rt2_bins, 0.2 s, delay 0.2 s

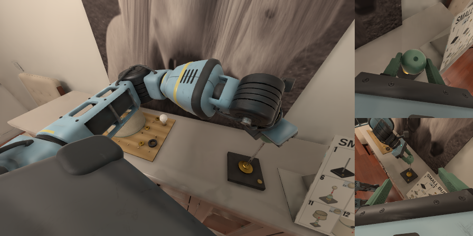R 407 -277 467, 36 75 -56, 93 -22 31, 110. L 500 -35 243, 59 -37 -71, -53 -85 0, 54. Base. Head 35 41. Camera 148 49 507, 62 44 -65, 58 -82 0

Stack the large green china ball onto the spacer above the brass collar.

0 128 128 128 128 128 128 0 129 127 128 128 128 128 152 128 128 128 128 128
